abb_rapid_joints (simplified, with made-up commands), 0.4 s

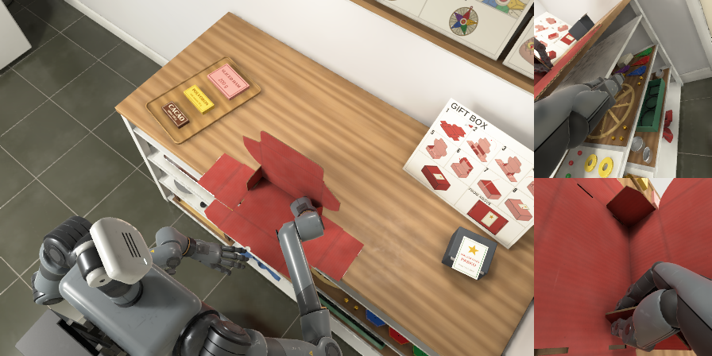R joints 25 43 -45 106 37 -54 -11, 574 -115 840, 24 -16 -96, 52 85 -1, 0, tips 17 37 123, 24 50 123, 6 50 123, -13 51 119. L joints -29 26 -37 123 27 -42 -33, 303 58 719, 9 -14 -99, -54 82 -17, 28, tips 58 -103 74, 33 -143 96, 6 -153 101, -22 -145 97. Torso joints 681. Base. Camera 29 -406 2245, 37 30 -88, 59 -81 -3
T_ROB_R: MoveAbsJ [24.7,42.6,-44.6,106.5,36.9,-53.6,-10.5], v10, fine, tool0;
T_ROB_R: g_MoveTo 0.0;
T_ROB_R: Set_thumb [16.7,36.8,123.0];
T_ROB_R: Set_index [23.7,49.7,123.4];
T_ROB_R: Set_middle [5.6,50.2,122.8];
T_ROB_R: Set_ring [-12.9,50.7,119.4];
T_ROB_L: MoveAbsJ [-29.3,25.8,-36.6,122.6,26.8,-42.0,-32.9], v10, fine, tool0;
T_ROB_L: g_MoveTo 28.4;
T_ROB_L: Set_thumb [58.3,-102.9,74.4];
T_ROB_L: Set_index [33.4,-142.9,96.2];
T_ROB_L: Set_middle [5.6,-152.6,101.0];
T_ROB_L: Set_ring [-21.9,-144.6,97.0];
Set_torso [680.5];
Set_base [0.0,0.0,0.0];

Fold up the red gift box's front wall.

T_ROB_R: MoveAbsJ [26.7,41.0,-45.6,101.7,38.8,-52.5,-12.5], v50, fine, tool0;
T_ROB_R: Set_thumb [21.3,69.7,107.1];
T_ROB_R: Set_index [22.8,32.9,114.9];
T_ROB_R: Set_middle [5.6,43.5,119.6];
T_ROB_R: Set_ring [-13.0,50.2,119.2];
T_ROB_L: MoveAbsJ [-26.7,25.5,-36.0,121.4,28.0,-43.1,-32.2], v30, fine, tool0;
T_ROB_L: Set_thumb [58.2,-103.3,74.6];
T_ROB_L: Set_index [33.7,-142.6,96.4];
T_ROB_L: Set_middle [5.6,-152.9,101.5];
Set_torso [679.7];
Set_base [-9.6,0.0,-0.1];
